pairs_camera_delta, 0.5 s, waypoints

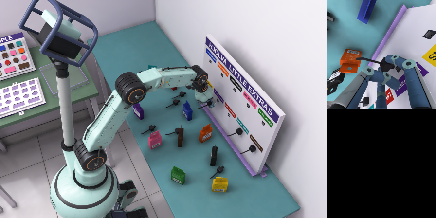R 230 -25 1648, 29 51 81, 85 -52 2, 29, tips 0 28 102, 18 8 147, -18 9 148. Base. Camera 2231, -2 -64 -76

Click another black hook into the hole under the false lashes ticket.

position x=+16 y=-8 z=+4 rotation rx=-0.9 ry=+1.9 rz=+0.9 grip=-15 thumb thumb_x=+0 thumb_y=+0 thumb_z=+0 index index_x=-15 index_y=-2 index_z=-6 middle middle_x=+12 middle_y=-2 middle_z=-4 | base forward=+0 left=+0 turn_left=+0.0
